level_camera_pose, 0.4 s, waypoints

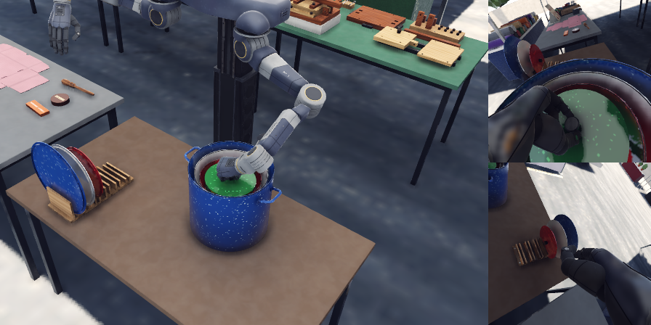R -620 823 1666, 0 99 14, -3 14 -99, 19, tips 51 87 76, 21 120 117, 4 123 122, -13 124 115, -30 109 99. L 7 1105 1251, 7 94 34, 93 5 -35, 11, tips 15 -29 124, 16 -64 125, 6 -45 63, -10 -43 56, -22 -41 51. Base. Camera 1345, 3 64 77, 100 -5 0
R345706667500599514497514401019t500500500i500500500m500500500r500500500l500500500 L502776563507594534593505465011t500500500i500500500m500500500r500500500l500500500 B500500500

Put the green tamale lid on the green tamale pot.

Rt500500499 L502777563510594533593502464000t501486495i501515495r500501500l501501501
